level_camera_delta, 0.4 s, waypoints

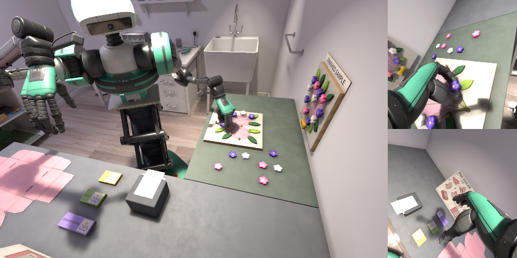R -380 277 409, 0 100 0, 19 0 -98, 96, tips 15 -12 123, 21 106 124, 4 106 125, -13 107 122, -28 104 102. L 116 609 746, -2 100 0, -52 -1 86, 29, tips 15 -25 124, 23 -68 125, 6 -68 125, -10 -43 56, -22 -42 51. Base. Camera 667, -4 65 76, 100 7 0

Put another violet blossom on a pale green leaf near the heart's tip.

R501499500500500500500 L501506499500498500486t500490498i499504499m500506498r500500500l501502501 B500500500
